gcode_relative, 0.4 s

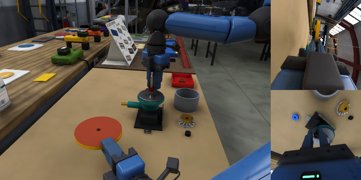R 515 -96 121, 0 0 -100, -89 45 0, 24. L 523 230 95, 80 -59 0, 0 0 100, 10. Base. Camera 336 523 416, 34 -83 -44, -92 -38 1

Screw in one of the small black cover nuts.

T1 G91 G1 X6.9 Y-1.0 Z0.3 A0.0 B0.0 C39.2 S23.8
T2 G91 G1 X0.0 Y0.0 Z0.0 A0.0 B0.0 C0.0 S0.0
